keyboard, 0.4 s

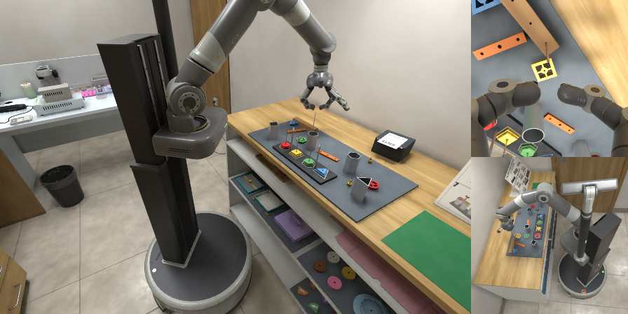R 378 461 1041, 8 100 -3, 98 -9 -19, 17, tips 0 -21 158, 30 125 157, 0 19 160, -30 124 157. Base. Camera 605, -1 58 82, 100 2 0

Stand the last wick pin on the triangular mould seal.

> d6 f8 w18 x1
